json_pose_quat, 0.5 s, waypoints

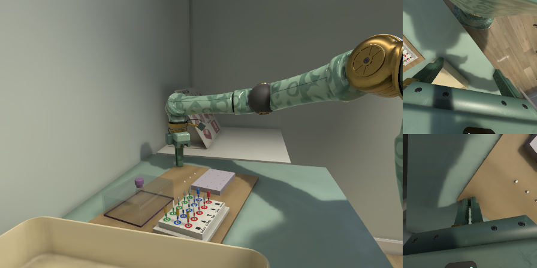R 349 -739 22, 0 0 -100, 0 100 0, 7. L 285 1 319, 0 0 -100, 0 100 0, 110. Base. Camera 611 65 335, -39 -89 -24, -92 40 0
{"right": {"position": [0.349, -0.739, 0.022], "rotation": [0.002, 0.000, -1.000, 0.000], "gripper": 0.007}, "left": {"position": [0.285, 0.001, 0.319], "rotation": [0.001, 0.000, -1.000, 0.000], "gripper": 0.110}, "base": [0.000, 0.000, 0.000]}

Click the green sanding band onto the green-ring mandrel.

{"right": {"position": [0.350, -0.735, 0.061], "gripper": 0.000}}
